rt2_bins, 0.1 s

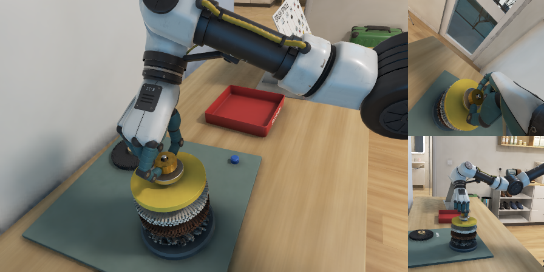R 574 -354 952, 0 0 -100, 40 92 0, 20, tips 17 22 107, 17 70 108, 7 45 63, -10 42 56, -22 42 51. Base. Camera 484 -57 1250, 6 -78 -62, -100 -2 -6

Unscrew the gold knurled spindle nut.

0 128 128 128 128 128 144 243 128 128 128 128 128 128 128 128 128 128 128 128 128 128 128 128 128 128
